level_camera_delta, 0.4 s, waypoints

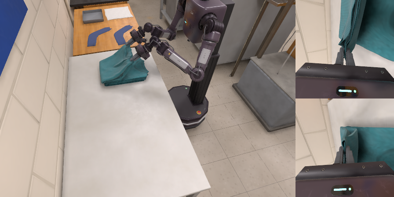R -165 799 1236, -79 58 -20, 56 81 15, 6. L -117 800 1041, -79 59 -19, 57 81 14, 6. Base. Camera 987, -1 76 65, 100 1 0

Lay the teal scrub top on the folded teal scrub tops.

R562582515500500501499 L562582515500501501501 B500500500
